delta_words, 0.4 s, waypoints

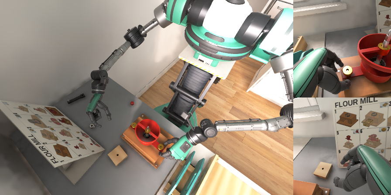R -171 633 291, 50 70 -51, -72 0 -69, 23, tips 15 20 124, 15 73 125, 6 43 74, -10 40 66, -21 39 60. L 110 669 182, -47 85 22, 52 7 85, 23, tips 15 -20 124, 15 -73 125, 7 -44 74, -10 -40 66, -21 -39 60. Base. Camera 775, 4 82 57, 100 -5 0

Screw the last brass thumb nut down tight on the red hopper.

R right 0 close 1t500499500i500501500m500500500r500500500l500500500 L left 7 up 2 away 5 tipaway 4 ccw 29 tipleft 2 open 1t500500500i500500500m500500500r500500500l500500500 B500500500
